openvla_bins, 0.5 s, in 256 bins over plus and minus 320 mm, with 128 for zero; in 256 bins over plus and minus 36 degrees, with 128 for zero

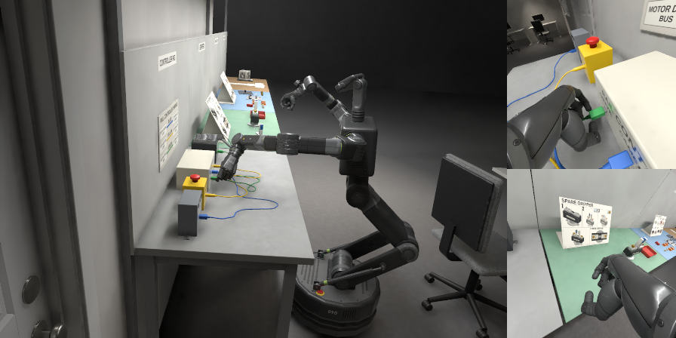R 197 -368 2292, -32 93 17, -68 -35 64, 15, tips 17 26 107, 17 68 108, 7 43 74, -10 40 66, -21 39 59. L -175 54 1748, -51 82 27, 0 -32 95, 12, tips 16 -28 106, 17 -65 108, 7 -45 64, -10 -43 57, -22 -41 52. Base. Camera 1590, 7 -93 -36

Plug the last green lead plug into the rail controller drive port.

128 128 128 128 128 128 39 128 128 128 128 128 128 128 128 128 128 128 128 128 128 128 130 128 128 128 122 138 32 128 128 128 128 129 128 128 128 130 128 129 130 128 128 130 128 128 128
